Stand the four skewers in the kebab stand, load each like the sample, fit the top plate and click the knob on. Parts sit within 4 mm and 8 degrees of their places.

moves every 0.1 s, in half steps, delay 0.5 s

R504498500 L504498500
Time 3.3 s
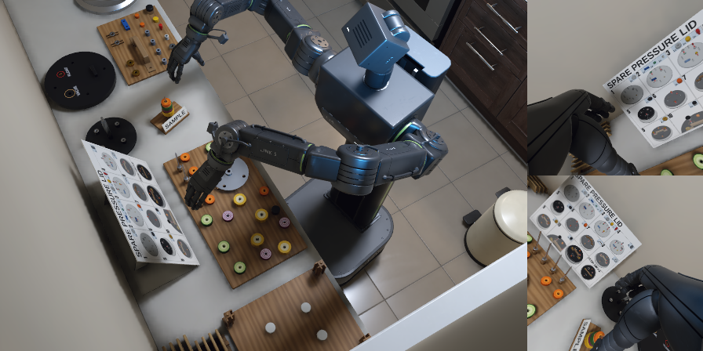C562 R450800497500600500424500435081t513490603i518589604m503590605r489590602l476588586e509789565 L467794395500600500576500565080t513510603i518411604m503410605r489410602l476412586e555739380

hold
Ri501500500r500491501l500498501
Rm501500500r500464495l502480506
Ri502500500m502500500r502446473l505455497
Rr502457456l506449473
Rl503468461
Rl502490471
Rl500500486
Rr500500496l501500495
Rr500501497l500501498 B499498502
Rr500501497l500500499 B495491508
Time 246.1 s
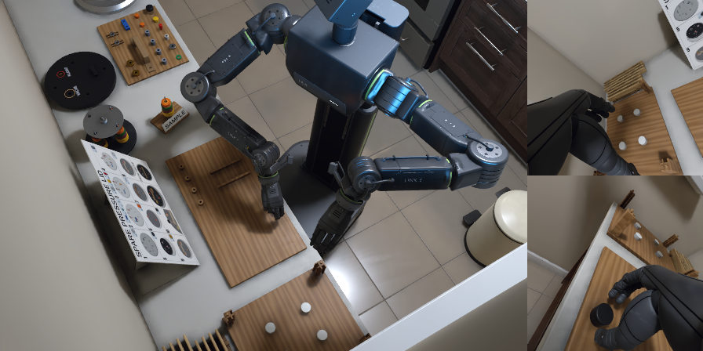C562 R517870416500600500525500403035t512515604i520563606m506563605r492534555l482533550e457813490 L545800370500600500564500577080t513510603i518411604m503410605r489410602l476412586e635758396

R496482504t500505499i499499500m499500500r500501500
R489466509t501510498i499497499m499499499r500500497l500500498
R460454523500506500500t501508498i500497499m500500499
R427450539500512500500t501506499i500495499m500497499l500500498
R396454554500516500500t500506499i499494499m500496499r500500498l500500498
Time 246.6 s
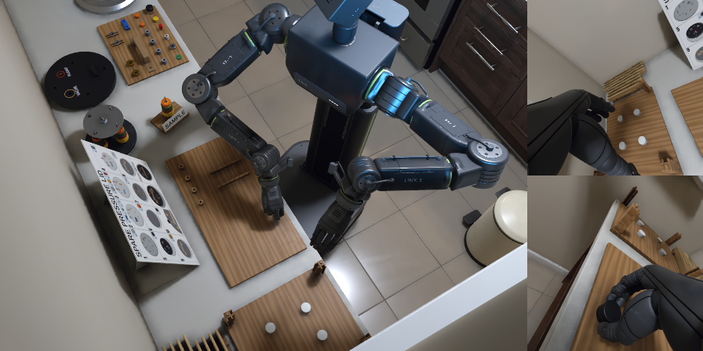C562 R517872416500600500525500403025t513520605i520557606m506557605r492534556l483533550e458813490 L545800370500600500564500577080t513510603i518411604m503410605r489410602l476412586e635758396

R374460563500520500500t501508499i499493499m500495499r500500498e439454603
R364464568500522500500t501511498r500500498l501500498e444450612
R361468572500522500500t501513497i499494498m500496499r500500498l501501498e452450620
R361468572500522500500t501514496i499493498m500495498r500500498e461448623
R361470572500522500500t501514496i499492498m500494498r500500498l500500498
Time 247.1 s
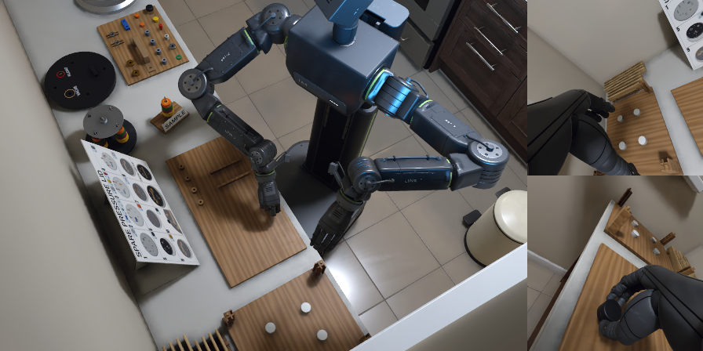C562 R510866419500600500521500402023t513522604i520557605m505557605r492534553l482533548e451808497 L545800369500600500564500577080t513510603i518411604m503410605r489410602l476412586e635758396

R361468572500522500500t502514496r500501498l500500498
R361470572502522500500
R361468572502522500500r500501499l500501499
R361468570500522500500
R361468570500522500500
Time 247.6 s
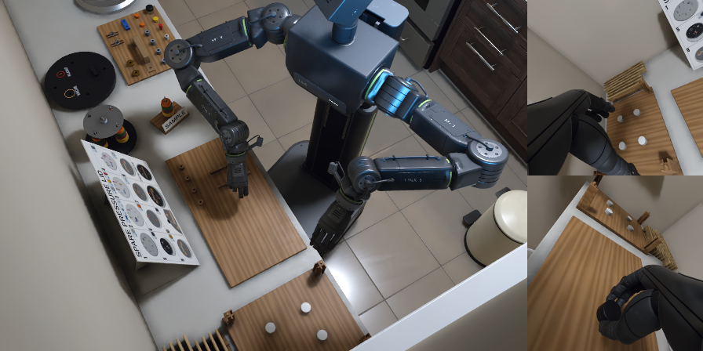C562 R484859431500600499508499400022t512522604i520557605m505556605r492534550l483534545e442799519 L545800370500600500564500577080t513510603i518411604m503410605r489410602l476412586e635758396

R359468570500524502500r499501499l500501500
R361470572500524502500
R361470572500522502500
R361468572500522500500
R361468570500522500500e513474545
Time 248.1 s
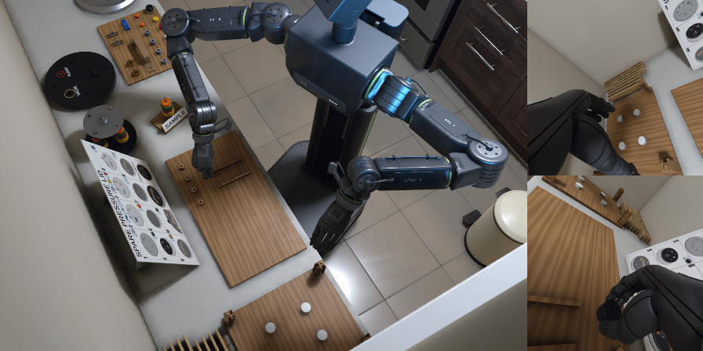C562 R458853444500600500493500400022t513522604i520557605m505556605r492535548l482534543e441790540 L545800370500600500564500577080t513510603i518411604m503410605r489410602l476412586e635758396

R361468570500522500500
R361468570500522500500
R361468572500524502500
R361470572500524502500
R361472572500524502500
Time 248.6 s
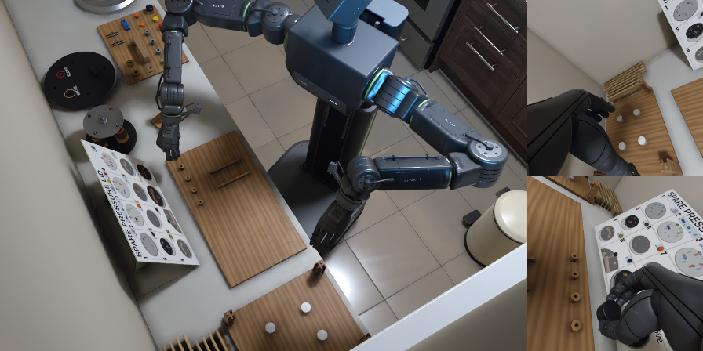C562 R431848458500600500479500402022t513522604i520557605m505556605r491535547l482535543e444785554 L545800370500600500564500577080t513510603i518411604m503410605r489410602l476412586e635758396

R361474572500522502500
R363476570500522502500
R368480567500522502500
R392486556500518502500
R419490542500514502500
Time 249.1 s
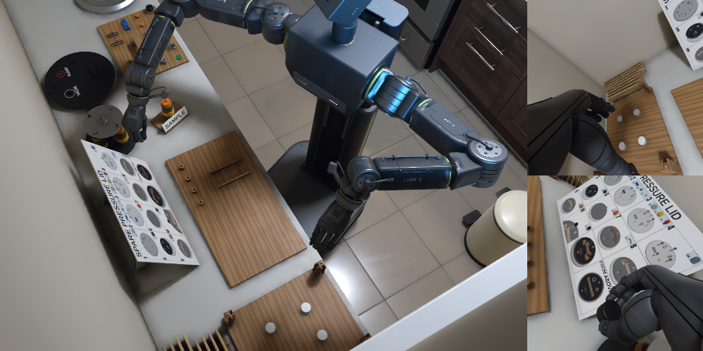C562 R404842471500600500464500407022t513522604i520557605m505556605r491535547l482535543e446783557 L545800370500600500564500577080t513510603i518411604m503410605r489410602l476412586e635758396

R452494525
hold
hold
hold
hold
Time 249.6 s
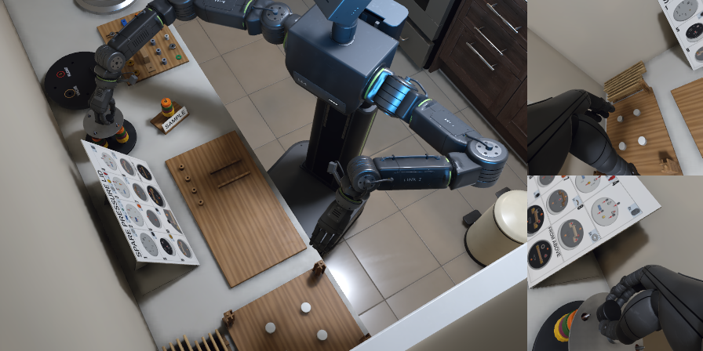C562 R379838483500600499452499412022t513522604i520557605m505556605r491535547l482535543e444784552 L544800370500600500564500577080t513510603i518411604m503410605r489410602l476412586e635758396

hold
hold
hold
R504498500
hold
R504498500
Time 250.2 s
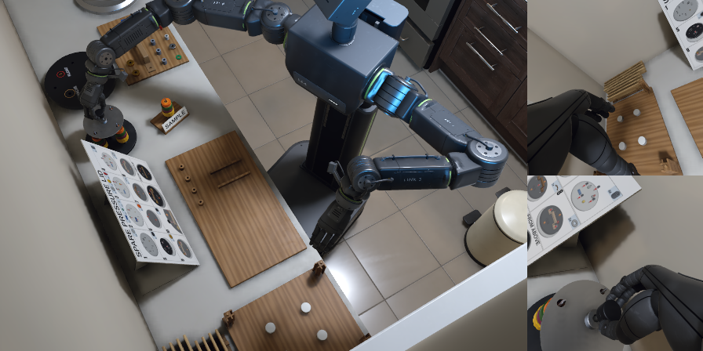C562 R374838485500600500449499414022t513522604i520557605m505556605r491535547l482535543e443784551 L544800370500600500564500577080t513510603i518411604m503410605r489410602l476412586e635758396

R504498500
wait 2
R504500500
R502504502
R502510502502500498500
R502512504
R502512502
R502512502500500500500
R502510502e498496496
R502510502
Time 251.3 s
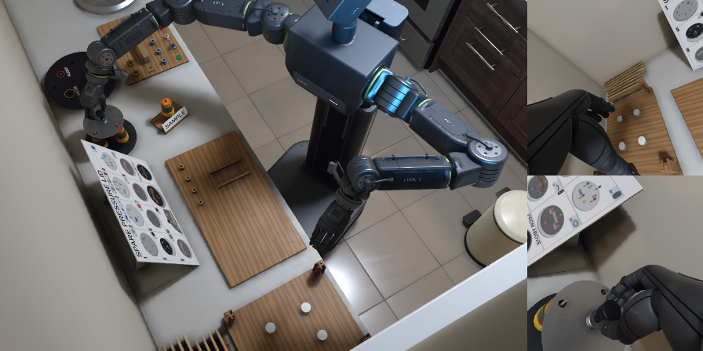C562 R374839485500600500449500414022t513522604i520557605m505556605r491535547l482535543e443785551 L544800370500600500564500577080t513510603i518411604m503410605r489410602l476412586e635758396

R502508502
R502510502
R502510500
R504510500
hold
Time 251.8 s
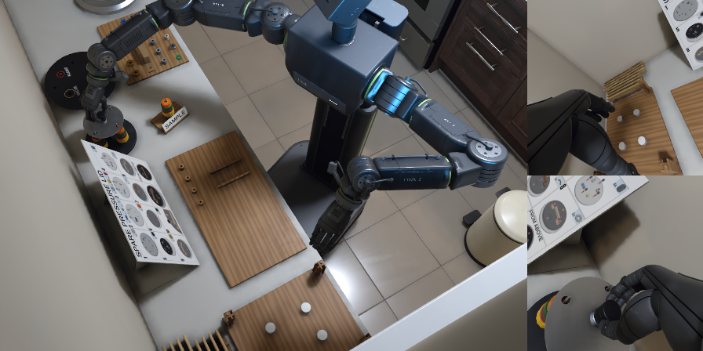C562 R374841485500600500450500414022t513522604i520557605m505556605r491535547l482535543e443785550 L544800370500600500564500577080t513510603i518411604m503410605r489410602l476412586e635758396

hold
hold
Rt501509498i499494498m500497499
Rt500502500i500499500m500499500
Rt500499500i500501500m500501500
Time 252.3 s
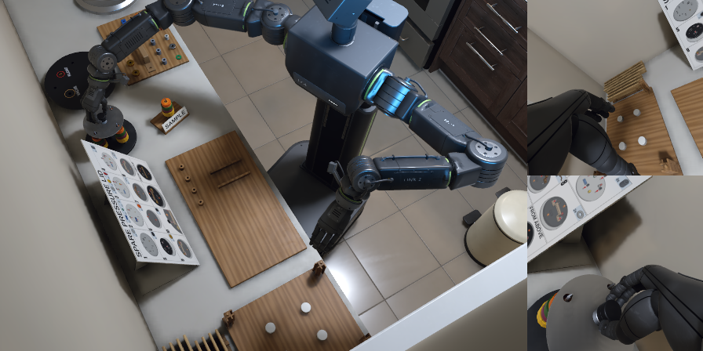C562 R374843486500600500449500414021t513523604i520556605m505556605r491535547l482535543e443785550 L544799370500600500564500577080t513510603i518411604m503410605r489410602l476412586e635759396

Rt500499500i500502500m500501500
R502500502t500498500i500502500m500502500
Rt501498500i500503500m500503500
R502498502t501496500i500504500m500504500
Rm500502500r500500501l500500501
Rt500498500m500501500r500499504l500499503
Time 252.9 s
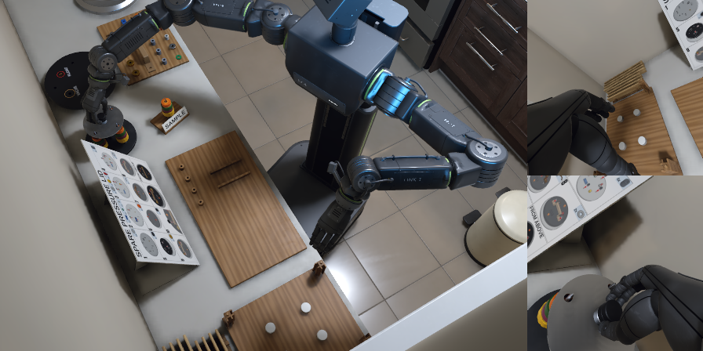C562 R374844485500600500449500414024t512521604i520558605m505558605r491535547l482535543e443785550 L544800370500600500564500577080t513510603i518411604m503410605r489410602l476412586e635759396

Rr500499503
R502496502r500499505l501498504
R502490502m500501500l500500503
R502482500r500500504
R502470498r500500502l500500501
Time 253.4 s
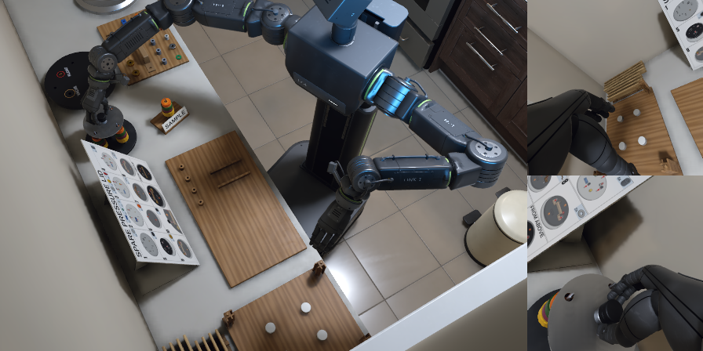C562 R374844486500600500450500414032t513517604i520562605m505561605r491535549l482535544e443785550 L544800370500600500564500577080t513510603i518411604m503410605r489410602l476412586e635759396

R502466498
R502472498
Rl501500501
hold
hold
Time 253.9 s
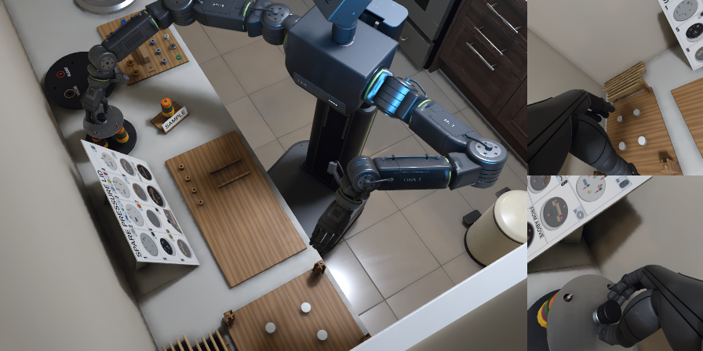C562 R374842486500600500450500414033t513517604i520562605m505562605r491534555l481534548e443785550 L544800370500600500564500577080t513510603i518411604m503410605r489410602l476412586e635759396

Rl500499501
hold
Rt500504500i500496500m500497500
R502496502t500505500i500495500m500496500
Rt500505500i500495500m500496500
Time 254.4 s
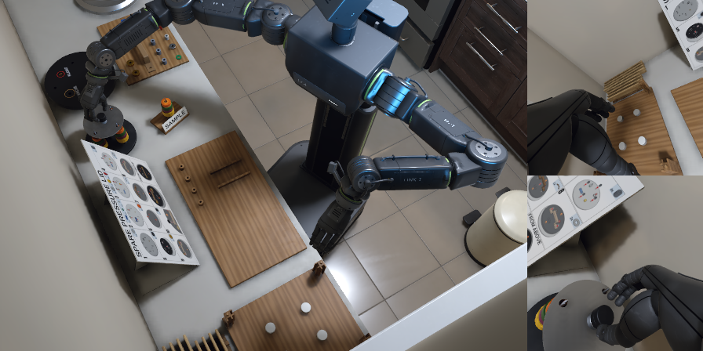C562 R374839485500600500450500414033t513517604i520562605m505562605r491534555l482533550e443784550 L544800370500600500564500577080t513510603i518411604m503410605r489410602l476412586e635759396

Rt500504500i500495500m500496500
Rt500504500i500495500m500496500
Rt500504500i500494500m500496500
Rt500504500i500494500m500496500
Rt500504500i500494500m500496500
R502500500t500504500i500494500m500496500
Rt499504500i500494500m500495500
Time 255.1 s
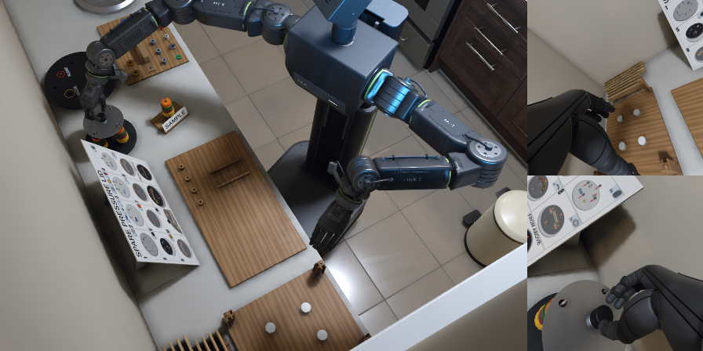C562 R374838485500600500450500414020t513523605i520555605m505557605r491534555l482532550e443784550 L544800370500600500564500577080t513510603i518411604m503410605r489410602l476412586e635759396

Rt499504500i499494500m500495500
Rt500505500m500495500
Rt500505500m500495500
R504502502t500505500m500495500
R504508502t500503499i500498499m500499499
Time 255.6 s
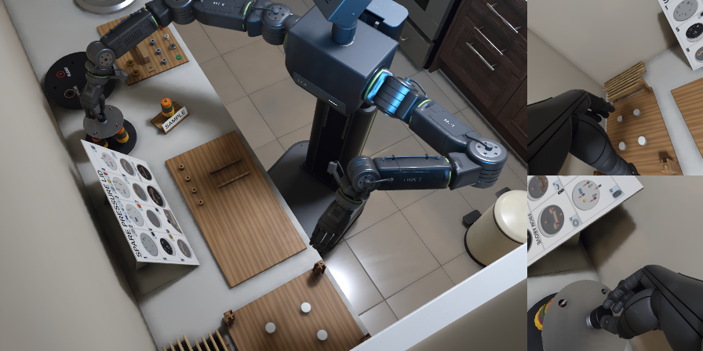C562 R374839485500600500450500414006t513529605i521546606m505550605r491534555l482532550e443784550 L544800370500600500564500577080t513510603i518411604m503410605r489410602l476412586e635759396

R502512502t501508497i499495498m500497498r500500499l500501499
R502514502t502514494i498493497m499495497r500500497l501500498
R502518500t502515494i498493497m499493497l501500498
R500520500l501500498
R500522500r500500498l501500498
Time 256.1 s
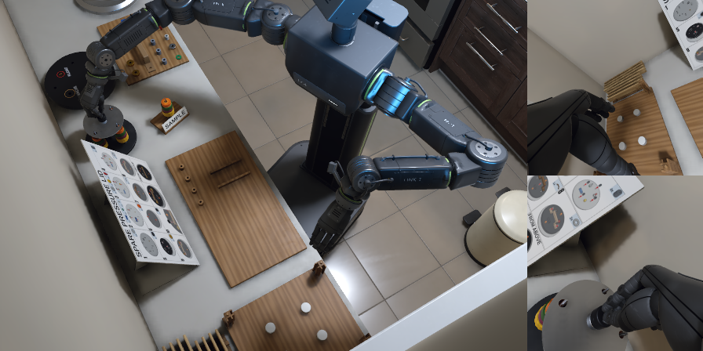C562 R374839485500600500449500414000t512534605i520542606m505544605r491534555l482532550e443784550 L544800370500600500564500577080t513510603i518411604m503410605r489410602l476412586e635759396

R500524502r500500498
Rr500500498l500500498
R500524502r500500498l500500498
Rr500500498
Rr500501498l500501498
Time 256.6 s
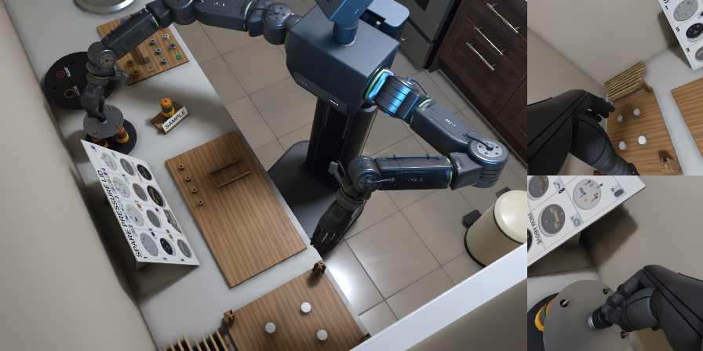C562 R374839485500600499449499414000t512538603i520540605m505542604r491534552l483533547e443784550 L545800370500600500564500577080t513510603i518411604m503410605r489410602l476412586e635758396

Rr500501498
hold
R500526502r500501499l500501499
R500530502
R500534502
R500534502r500501499
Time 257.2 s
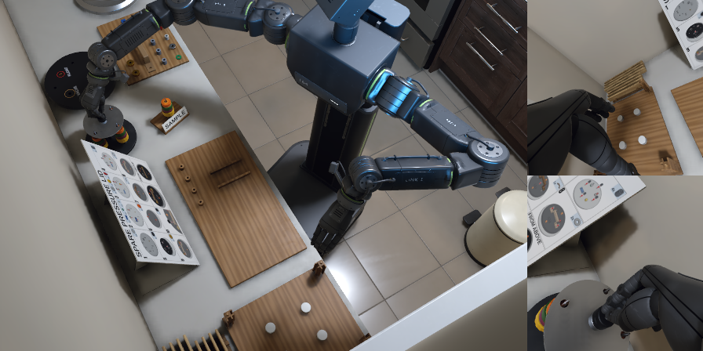C562 R375840485500600499449499414000t512538603i520540605m505542604r492534548l482534544e443785549 L545800370500600500564500577080t513510603i518411604m503410605r489410602l476412586e635758396

hold
hold
R500520502
R500506502t502507497i499498499m500499499r500500501
R500498502t501494500i501509501m501509501r500500503l500500501
R500494502t501482501i502518501m501518501r500498507l500499504
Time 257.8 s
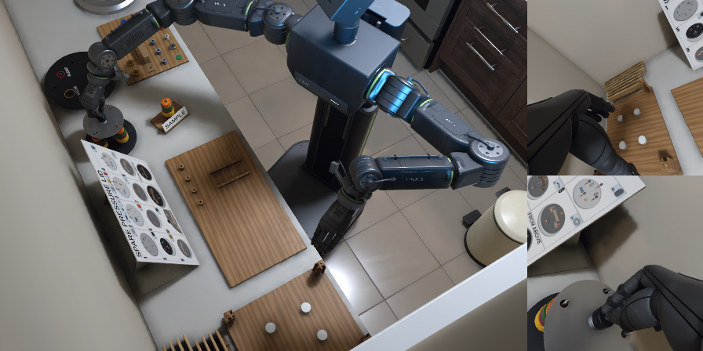C562 R375840485499600499449499414000t512538603i520540605m504542604r492536547l482535543e443785549 L546799370500600500564500577080t513510603i518411604m503410605r489410602l476412586e635758396

R500492502500500500500t501479501i500519501m501518501r500499505l501498506
R502490502t501482501i500521500m500515500
Ri499511500m500506500r500500502l500499503
Rt500497500i500504500m500501500
Ri500499500l500500501
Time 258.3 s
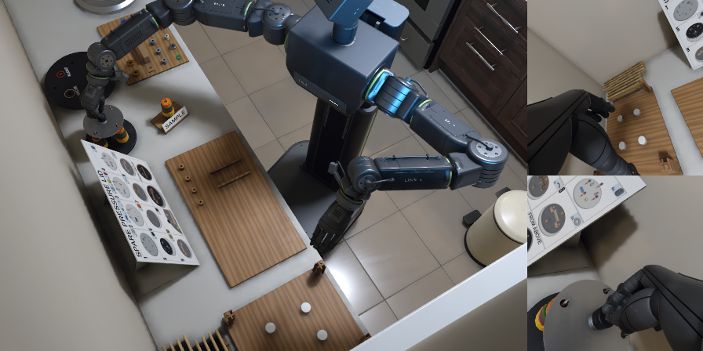C562 R374840485500600500450500414002t512533603i520545604m505550604r492535550l482534544e443784550 L544800370500600500564500577080t513510603i518411604m503410605r489410602l476412586e635759396

R502500502i500498500r500500501
R502504502
R504508502
R504514502
R504518500
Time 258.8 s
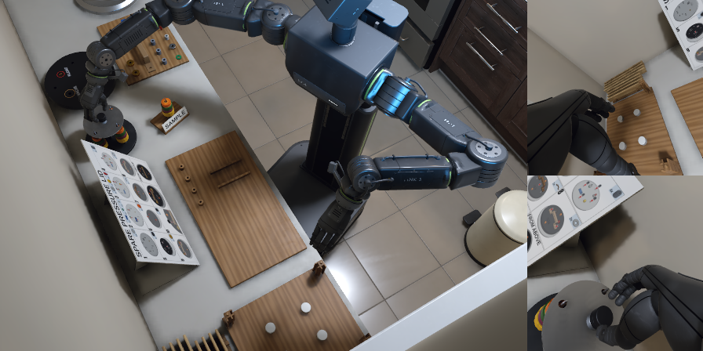C562 R374839485500600500449500414034t513516604i520563605m505563605r492534554l482532550e443784550 L545799370500600500564500577080t513510603i518411604m503410605r489410602l476412586e635759396

R502520500
R502516500
hold
R502504502
hold
hold
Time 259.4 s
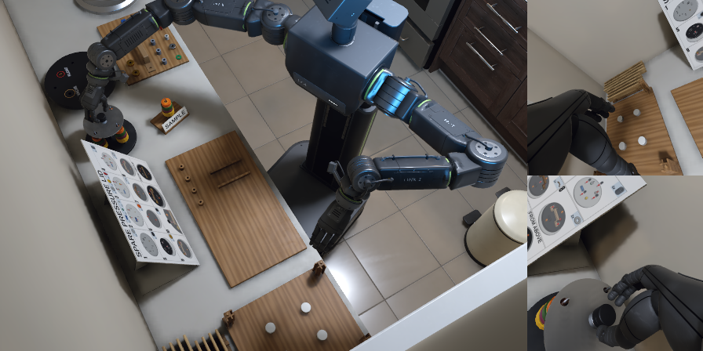C562 R374841485500600500449500414034t513516604i520562605m505562605r492534555l482533550e443785550 L544799370500600500564500577080t513510603i518411604m503410605r489410602l476412586e635759396

hold
Rt500504500i500496500m500495500
hold
Rt500504500i500496500m500495500
Rt500504500i500496500m500497500
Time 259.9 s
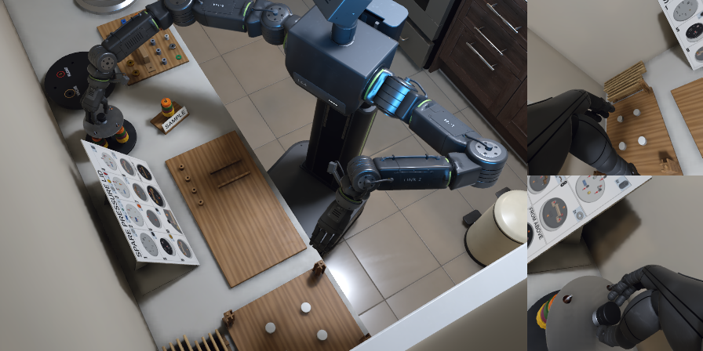C562 R374843485500600500449500414034t513516604i520562605m505562605r492534555l482533550e443785550 L544799370500600500564500577080t513510603i518411604m503410605r489410602l476412586e635759396

hold
Rt500499500i500501500m500499500
Rt500504499i500499499m500497499r500500499l500500499
R502496500t501507498i500497499m500496498r500500498l501500498
Rt500506499i500498500m500497499
R502494500t500504499r500500498l501500498
Rr500500498l500500498
Rt500505499i499498499m500497499r500500498
Rr500500498l500501498
Rt500506499r500500498
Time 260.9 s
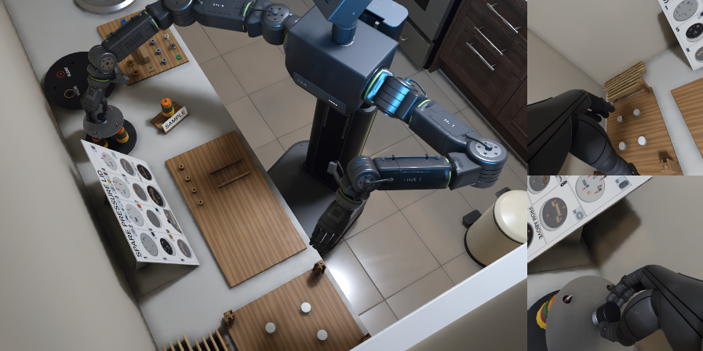C562 R374843485500600500449500414023t513521604i520556605m506556605r492534553l483533548e443785550 L544800370500600500564500577080t513510603i518411604m503410605r489410602l476412586e635759396

Rt500507499i500498500m500496499
Rt500508499i500497500r499501498l500501499
Rt500506499i500498500m500497499
Rt500502500i500499500m500499500r500500501
R502500502t500499500i500501500m500501500r501499501l500499501
Rt500498500i500502500m500502500
R504498502t500498500i500503500m500502500
R504494500t500497500i500503500m500503500
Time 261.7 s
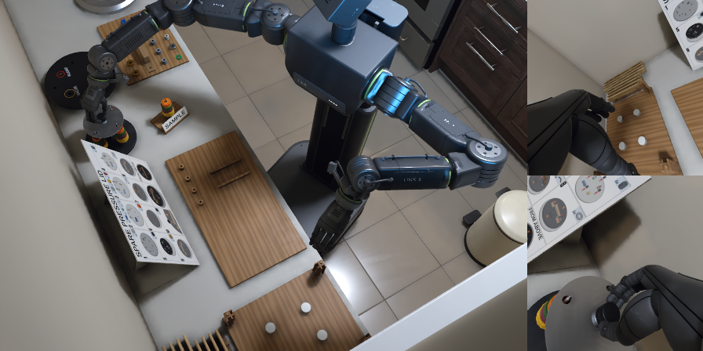C562 R374842485500600500449500414024t513520605i520556605m506557605r492534550l482534545e443785550 L544800370500600500564500577080t513510603i518411604m503410605r489410602l476412586e635759396

R502490500t500494500i500506500m500507500r500500501l500500501
R502478500t500489500i500512500m500512500r499500503
R502462504t500486500i500515500m500515500l501499502
R505434516r499500503l501499502
R510410531r500500502
R516398559r500500502l500500501
R520396585l500500501
R523402601r500500501
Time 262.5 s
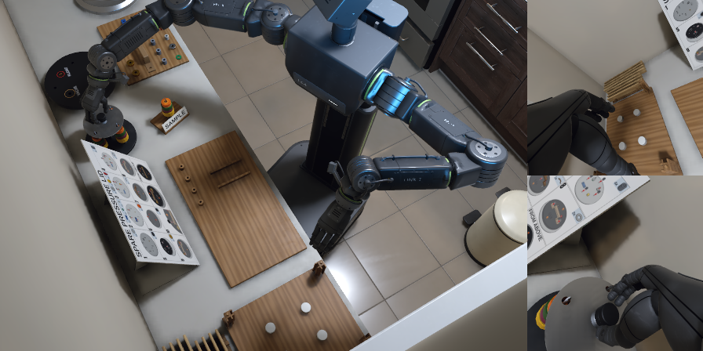C562 R374841485500600500449500414043t513511605i520567605m506567605r492534552l482533546e443785550 L544800370500600500564500577080t513510603i518411604m503410605r489410602l476412586e635759396

R525408602l500500501
R522426587
R517444567
R511466541
hold
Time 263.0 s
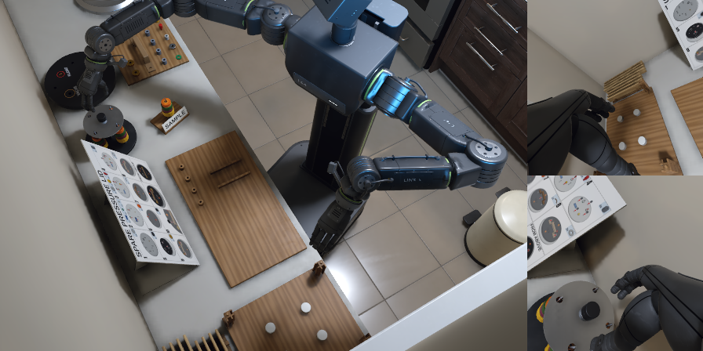C562 R376825494500600500449500414060t513503605i520575605m506575605r492534555l482532549e447780560 L544800370500600500564500577080t513510603i518411604m503410605r489410602l476412586e635759396

hold
hold
hold
hold
hold
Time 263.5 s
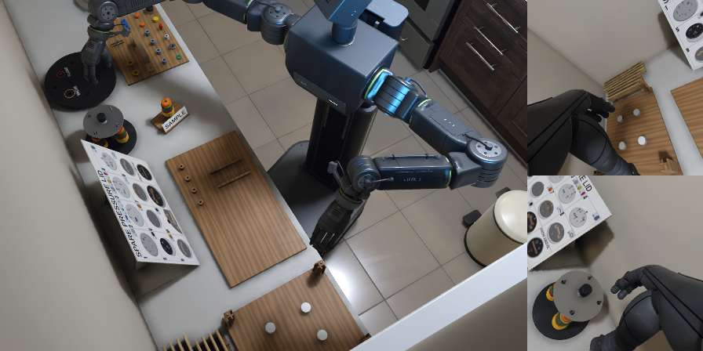C562 R379813508500600500449500414060t513503605i520575605m506575605r492534555l482532550e451779568 L544800370500600500564500577080t513510603i518411604m503410605r489410602l476412586e635759396

hold
hold
hold
hold
hold
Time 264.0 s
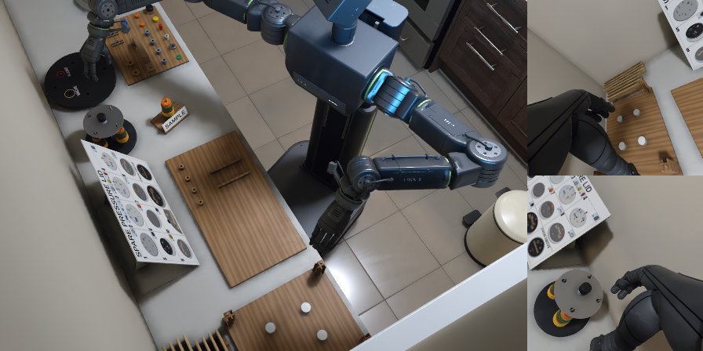C562 R379812509500600500449500414060t513503605i520575605m506575605r492534555l482532550e451779568 L544800370500600500564500577080t513510603i518411604m503410605r489410602l476412586e635759396

hold
hold
hold
hold
hold
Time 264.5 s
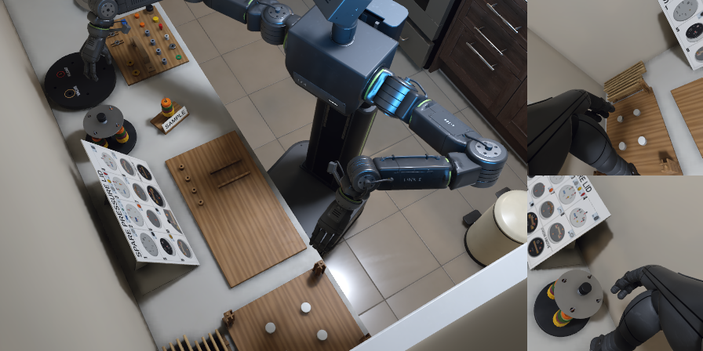C562 R379812508500600500449500414060t513503605i520575605m506575605r492534555l482532550e451779568 L544800370500600500564500577080t513510603i518411604m503410605r489410602l476412586e635759396

done
